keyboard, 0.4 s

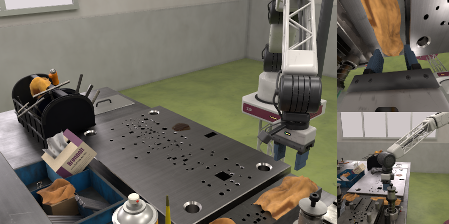R 316 489 808, 0 100 1, -63 -1 78, 52. Camera 632, -1 39 92, 100 2 0

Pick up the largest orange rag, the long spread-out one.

> d5 f1 s6
